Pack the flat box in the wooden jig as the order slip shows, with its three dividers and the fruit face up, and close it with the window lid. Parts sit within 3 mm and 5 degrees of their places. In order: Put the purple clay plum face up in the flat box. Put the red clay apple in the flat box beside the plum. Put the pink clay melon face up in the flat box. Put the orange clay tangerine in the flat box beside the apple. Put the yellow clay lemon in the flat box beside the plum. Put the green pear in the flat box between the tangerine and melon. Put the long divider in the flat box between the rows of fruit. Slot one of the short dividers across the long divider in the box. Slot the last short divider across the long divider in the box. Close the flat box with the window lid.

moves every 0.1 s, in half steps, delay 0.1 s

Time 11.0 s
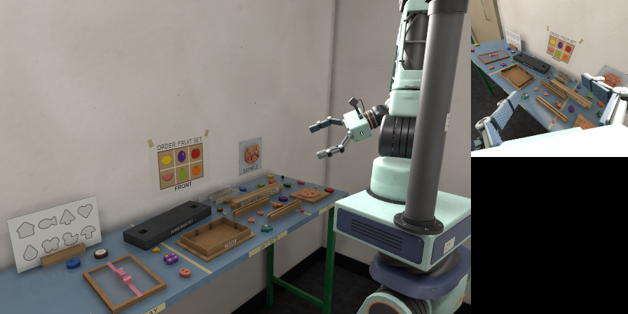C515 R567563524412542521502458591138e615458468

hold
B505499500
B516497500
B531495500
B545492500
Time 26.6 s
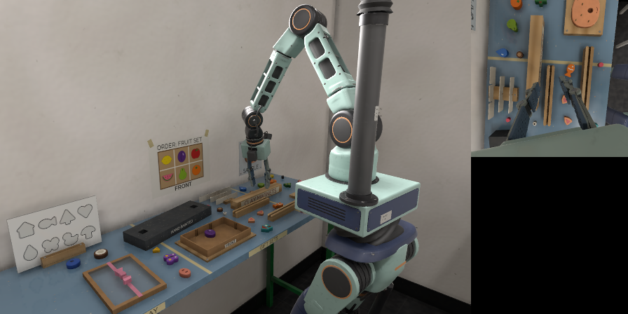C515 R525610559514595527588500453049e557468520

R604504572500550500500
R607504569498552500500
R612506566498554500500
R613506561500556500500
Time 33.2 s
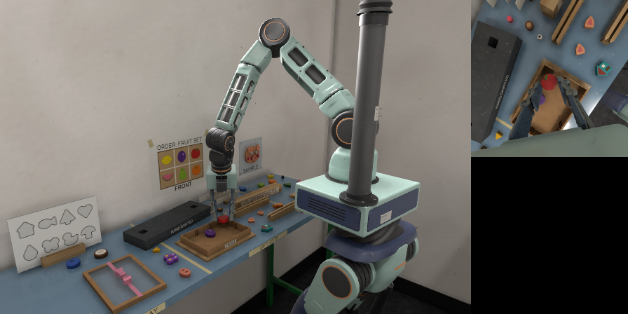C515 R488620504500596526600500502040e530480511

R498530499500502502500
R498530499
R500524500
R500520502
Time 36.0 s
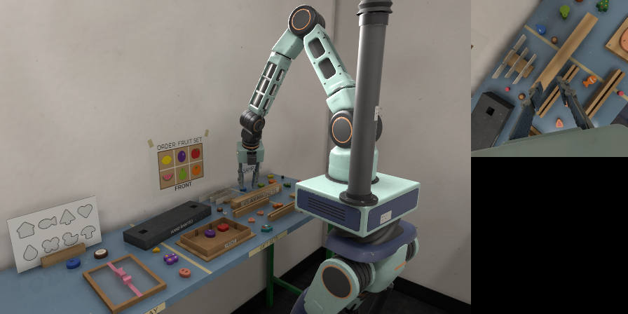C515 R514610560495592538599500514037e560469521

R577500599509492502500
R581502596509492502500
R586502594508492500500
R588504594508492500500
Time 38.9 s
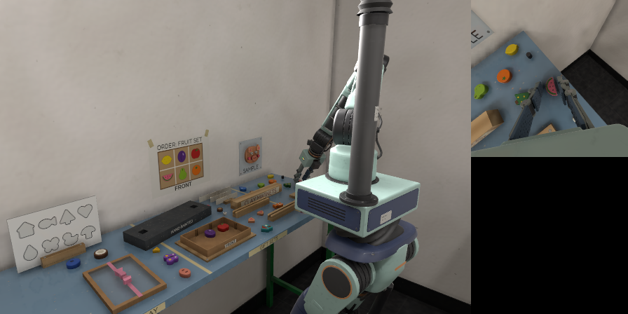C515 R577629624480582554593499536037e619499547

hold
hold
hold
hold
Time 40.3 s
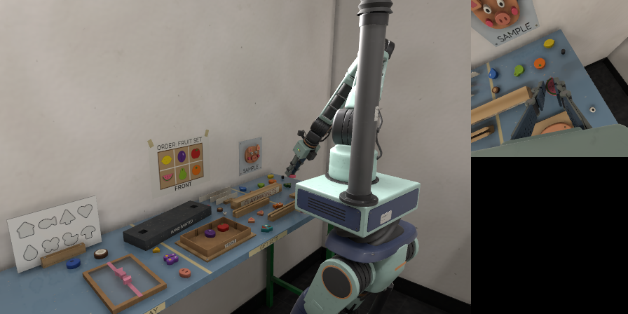C515 R558615607463582544575499566022e618486538

R400488407499452502500
R400492407499454502500
R403494406498458500500
R407494403500460500500
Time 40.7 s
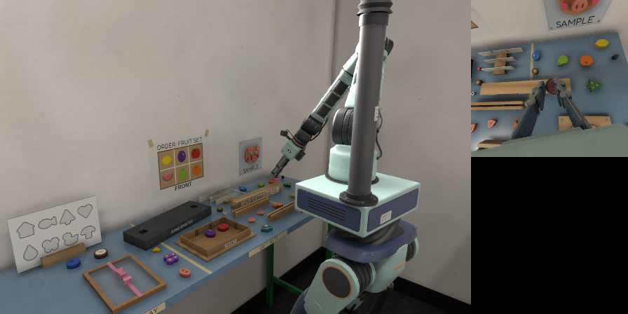C515 R536613587450582528548499588022e613485539

R408496399500460500500
R412498398499460502500
R413498393499460502500
R419500392500462500500
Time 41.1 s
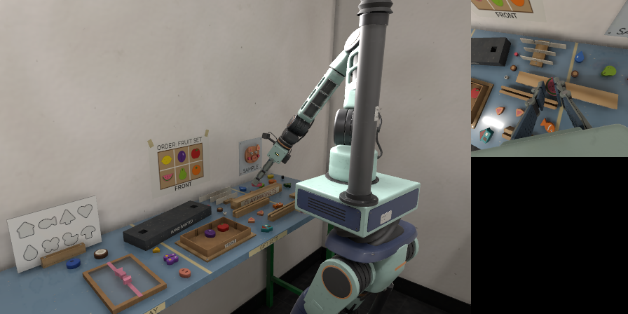C515 R518612568445582514523499597022e607484541

R424500389500464500500
R427500386498464500500
R433500384498464500500
R439502383500464500500
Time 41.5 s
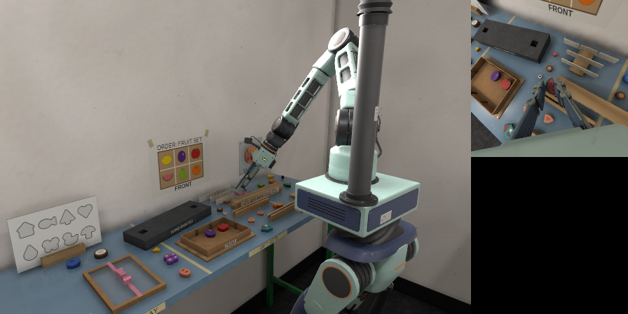C515 R499612541443582496492499600022e589484544

R442504376500464500500
R447506375498464500500
R454506375498462500500e414506492
R461508373500462500500
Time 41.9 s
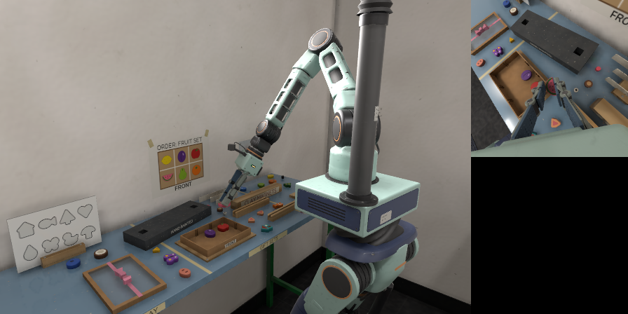C515 R487613514447582481466500594022e570484543

R467510372500460500500
R472514373498458500500
R476518382498460500500
R483522405500468500500
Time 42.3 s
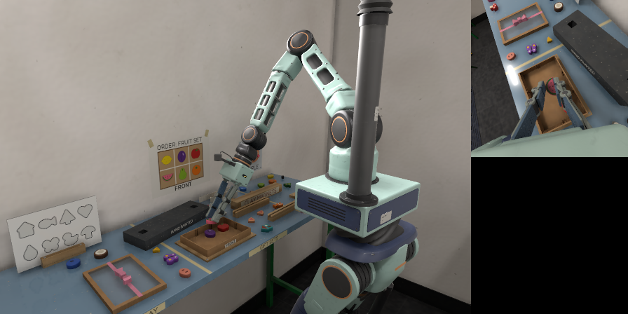C515 R480616486455582466439500579022e550487539

R491524436500478502500
R497518470499488502500
R502508489498494500500
R500502500
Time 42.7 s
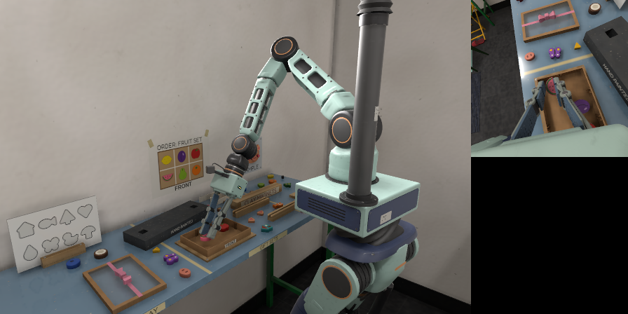C515 R478620474460582459428499570022e543491538

hold
hold
hold
hold
R498512500
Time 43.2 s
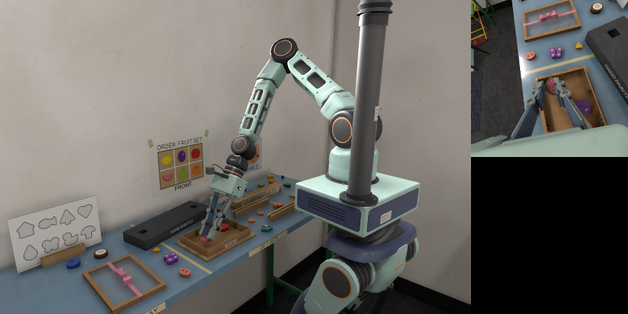C515 R478620474460582459428499569022e543491538

R498524500500502500500
R498530500
R498528500
R500526500
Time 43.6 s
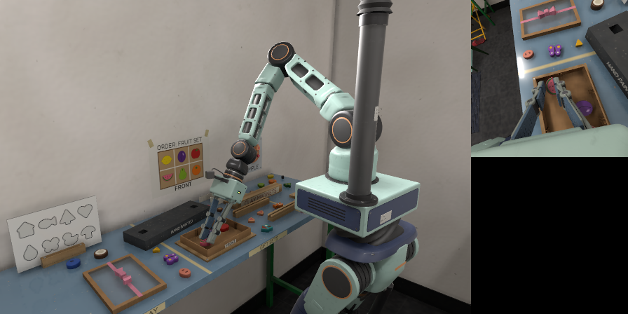C515 R477625475460582459429500570022e540497540

R500520500
R500510500
R500504500502500500503
hold
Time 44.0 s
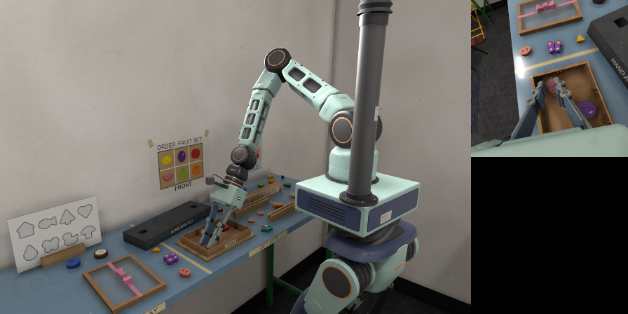C515 R477629475460582459428499570022e538499541

hold
hold
hold
hold
hold
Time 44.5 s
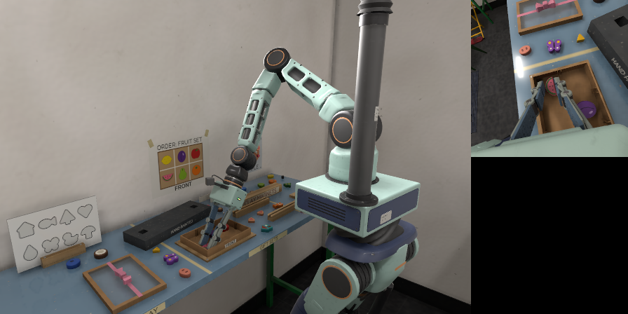C515 R477629475460583460428499570025e538499540

R500480500
R500462502
R502452508500502498500
R501450520500504498500
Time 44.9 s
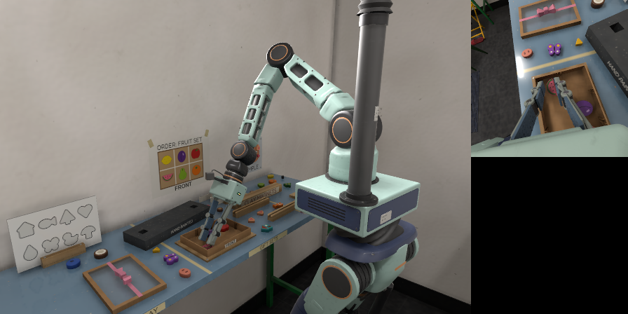C515 R477622475460583460429499570025e541492538

R501452555503510497500
R503460590505514495528
R509472613506518492500
R513480624506520492500
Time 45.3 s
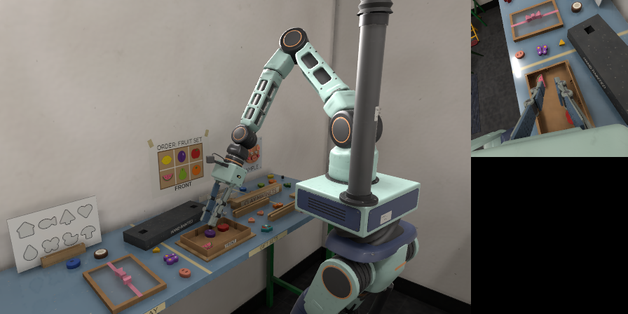C515 R478613492460585467436499577037e553482535

R519486629506520490500
R522490628506518490500e541484500
R527492631506518490500
R534494625506518492500
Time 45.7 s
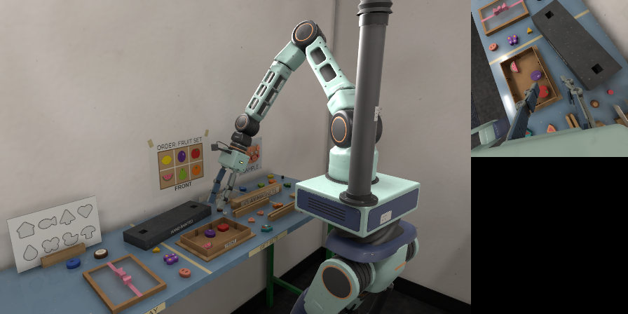C515 R483611517461589475446500584053e561478535

R540496622506518492500
R544498623506518490500
R550500624506518490500
R554500621506518490500e521502509
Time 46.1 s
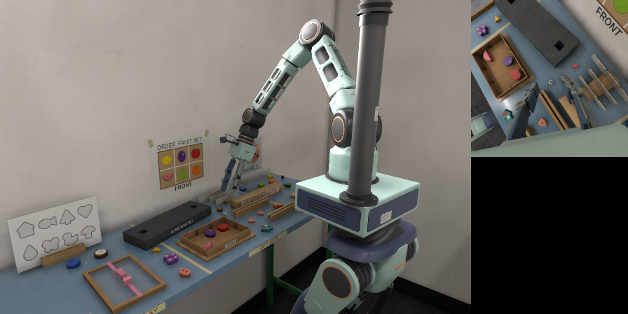C515 R492610544464592484458500591053e568477536

R557500616505520488500e517506512
R561502617505520488500e513508513
R564504614504520489500e512512514
R567504616504520489500
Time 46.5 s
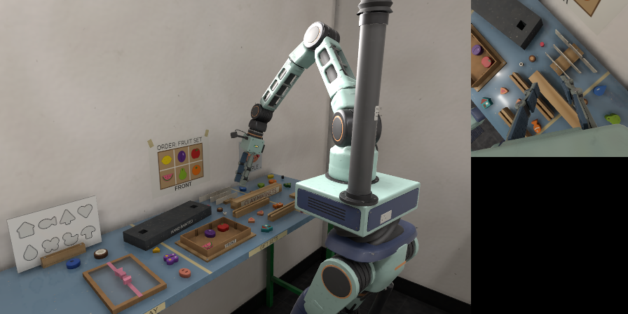C515 R507610573470595492473500596053e573479540

R568506611504520489500
R571508608504520489500
R573510606504520489500
R575512607503522487500
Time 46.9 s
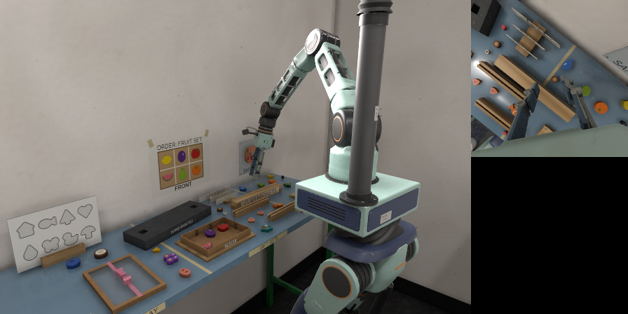C515 R522612597477597497488500599053e574485545

R575514607503524487500e502540533
R575516606503524487500e503546536
R572522596501522487500e498552535
R562526586501520487500e494556534
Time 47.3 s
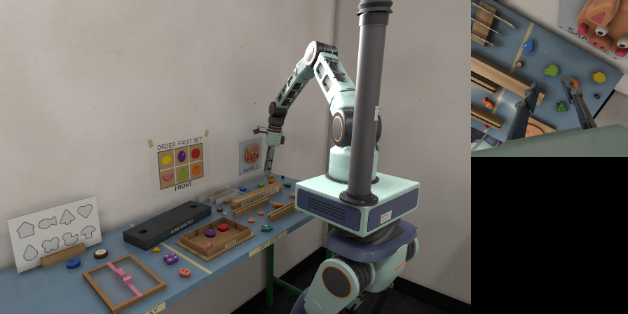C515 R539615619486599500505500600053e575495552

R544530562502514491500
R525526537502508493500
R512516516
R501506504502502500500
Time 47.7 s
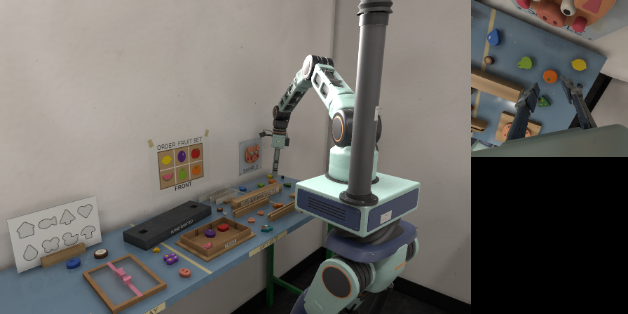C515 R545620628491600501512500599053e574502557

R500500500
hold
hold
hold
R498512500
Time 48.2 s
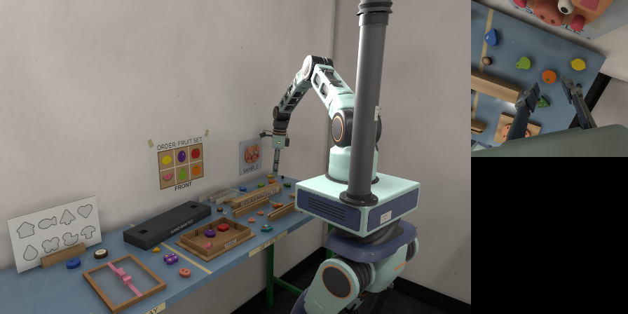C515 R546620628491600502513499599053e574503557

R497526503500498500500
R497532503
R499532502
R500526500
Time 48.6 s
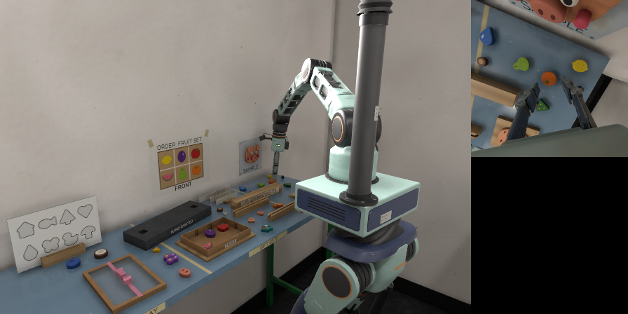C515 R545625629491600502512499599053e573507559

R500522500
R498510500
hold
R500500500
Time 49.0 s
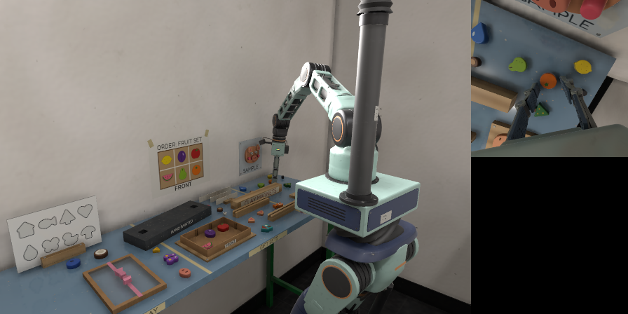C515 R545629629491600502512499599053e573509559

hold
R500500500500500500483
hold
hold
hold
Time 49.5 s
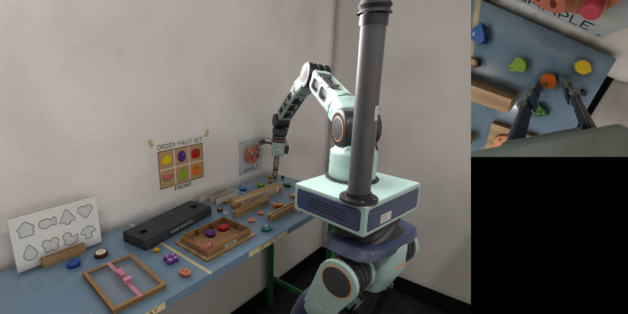C515 R545629629491600502512499599038e573509559

R500498500
R500484500
R499466496500498500500
R491454480506484501500
